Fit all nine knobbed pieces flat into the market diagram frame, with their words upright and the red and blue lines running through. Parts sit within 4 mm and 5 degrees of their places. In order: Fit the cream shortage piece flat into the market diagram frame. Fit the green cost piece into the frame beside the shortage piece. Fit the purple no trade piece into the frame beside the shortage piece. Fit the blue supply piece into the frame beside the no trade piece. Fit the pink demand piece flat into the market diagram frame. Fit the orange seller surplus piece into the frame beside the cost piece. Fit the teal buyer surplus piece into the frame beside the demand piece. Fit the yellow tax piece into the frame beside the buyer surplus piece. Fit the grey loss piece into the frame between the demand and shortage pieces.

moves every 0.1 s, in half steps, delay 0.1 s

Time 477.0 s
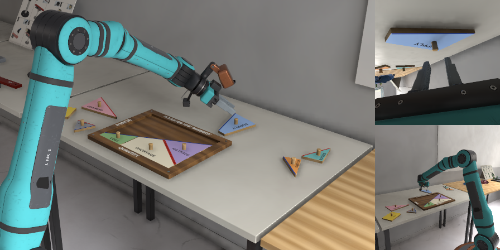C526 R542683657581559502498500600029

R516540498
R506530498
R502522498
R500512498
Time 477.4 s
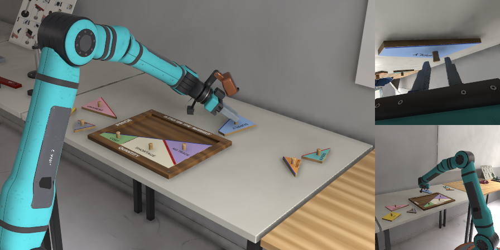C526 R545690657581559502497500600029

hold
hold
hold
R500498498500500500470
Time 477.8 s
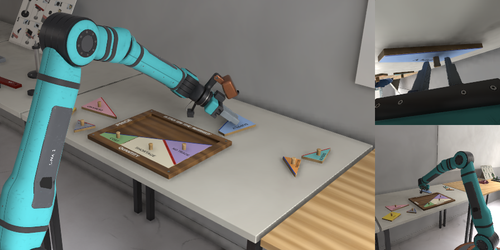C526 R545692657581559502497500600029

hold
hold
hold
R498486496
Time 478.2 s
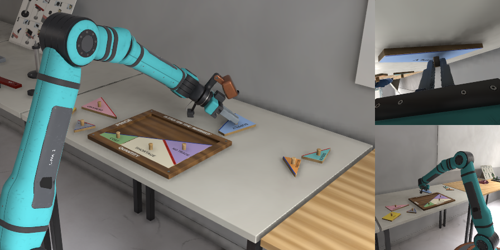C526 R546692657581559502497500600012

R496468496500498500500
R490444492500490500500
R482426485500478500500
R475426479502468500500
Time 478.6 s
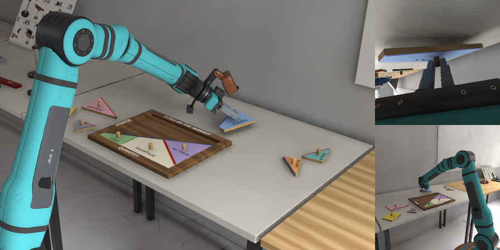C526 R545687657581559505494501600012

R468436475502462502500
R465456475499458504500
R464474475499456506500
R465486474498456508500
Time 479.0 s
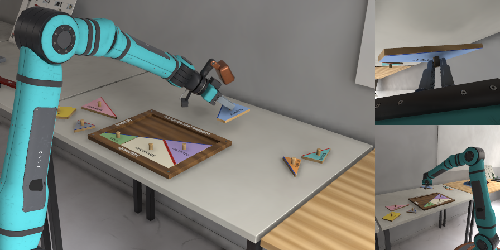C526 R539677653577560523471501596012

R467490474497458509500
R471490477496460509500
R475490479496466509500
R478492483495470509500
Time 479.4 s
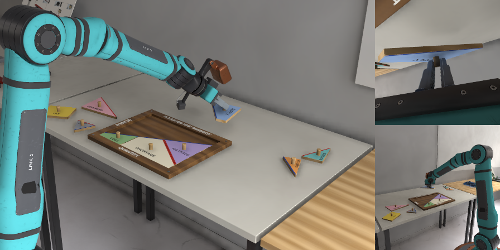C526 R534676649565565539448500585012

R479492484495474508500
R479492485495474507500
R478494486496474505500
R477494484497474503500
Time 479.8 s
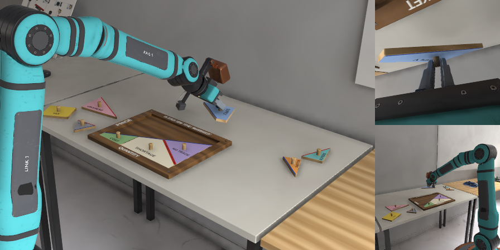C526 R530675646555569547435500576012

R477496484499472501500
R476498485500472500500
R476500484504472499500
R478500484506474498500
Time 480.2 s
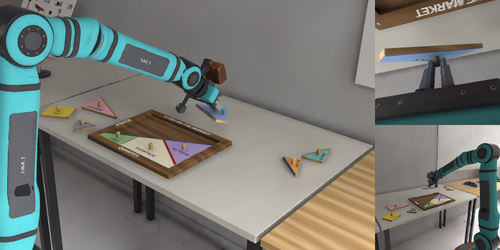C526 R526675644546570555423500564012

R479500483506476495500
R478500484508474494500
R476502482508472494500
R474502481510468496500
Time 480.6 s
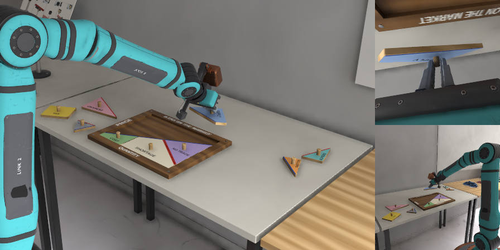C526 R522675641538566564414500551012

R471502477510464497500
R465500475510460497500
R463498475509456496500
R463498473508454497500
